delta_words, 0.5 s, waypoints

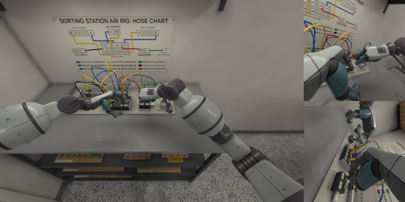R -33 530 547, -8 83 56, -98 -16 10, 0, tips 22 46 152, 37 70 155, 8 58 150. L -152 494 440, 79 60 -14, -24 8 -97, 35, tips 23 -20 140, 23 -96 141, 9 -55 93. Base. Head 0 45. Camera 665, 0 71 71, 100 0 0

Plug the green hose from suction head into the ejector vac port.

R right 4 up 3 away 1 tipnear 5 cw 18 tipleft 4t509520493i493479491m500498499 L left 8 down 27 near 18 tipaway 1 ccw 7 tipleft 18t500500500i500500500m500500500 B500500500
